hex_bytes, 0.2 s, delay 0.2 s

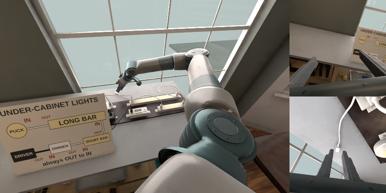R -192 505 664, -48 83 30, -53 0 -85, 26. L -614 293 -186, -23 35 91, 88 -32 35, 128. Base. Head -50 41. Camera 568, 0 65 76, 100 0 0

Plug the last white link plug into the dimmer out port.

7FE8018D4800800800CC68007FE804800800800000800800800800800
